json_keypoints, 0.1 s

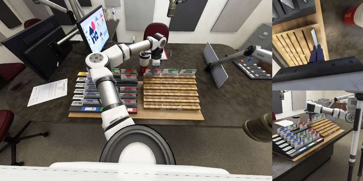R 789 -112 173, 1 -1 -100, 100 0 1, 1. Base. Head 2 52. Camera 245 2 633, 61 2 -79, 3 -100 0
{"arm": {"points": [788.2, -111.3, 293.1, 778.3, -112.0, 173.0, 799.5, -112.0, 173.1]}, "base": [0.0, 0.0, 0.000], "head": [0.030, 0.914]}

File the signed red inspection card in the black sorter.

{"arm": {"points": [788.0, -111.3, 303.1, 778.8, -112.0, 183.0, 799.0, -112.0, 183.2]}, "base": [-0.1, 0.1, 0.000]}
